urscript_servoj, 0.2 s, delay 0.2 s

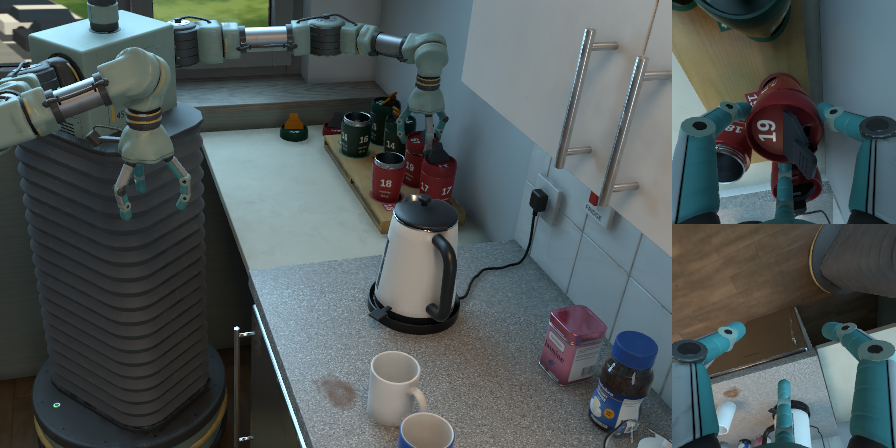R joints 107 55 -83 108 -125 135 95, 435 -302 1125, 0 0 -100, 0 100 0, 96, tips 0 -57 147, 48 28 147, -48 28 147. L joints 95 48 -92 47 -126 111 32, 592 504 1004, 3 3 -100, 37 93 4, 78, tips 0 48 145, 41 -24 147, -40 -21 145. Torso joints 380. Base. Camera 1348 -1183 1827, -44 74 -51, 84 54 6
servoj([1.8692, 0.9679, -1.4529, 1.8803, -2.1735, 2.3647, 1.6499]) # right
rq_move(82) # right
set_thumb([0.000, -0.057, 0.147]) # right
set_index([0.048, 0.028, 0.147]) # right
set_middle([-0.048, 0.028, 0.147]) # right
servoj([1.6519, 0.8325, -1.6099, 0.8221, -2.2052, 1.9454, 0.5502]) # left
rq_move(115) # left
set_thumb([0.000, 0.048, 0.145]) # left
set_index([0.041, -0.024, 0.147]) # left
set_middle([-0.040, -0.021, 0.145]) # left
set_torso([0.380])
set_base([0.000, 0.000, 0.0000])

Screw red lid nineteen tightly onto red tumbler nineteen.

servoj([1.8700, 0.9607, -1.4556, 1.8722, -2.1747, 2.3658, 1.6479]) # right
rq_move(81) # right
set_thumb([0.000, -0.056, 0.147]) # right
set_index([0.049, 0.028, 0.147]) # right
set_middle([-0.049, 0.028, 0.147]) # right
servoj([1.6522, 0.8214, -1.7074, 0.7923, -2.0803, 1.8882, -0.4329]) # left
rq_move(141) # left
set_thumb([0.000, 0.018, 0.139]) # left
set_index([0.003, -0.002, 0.132]) # left
set_middle([-0.002, -0.001, 0.131]) # left
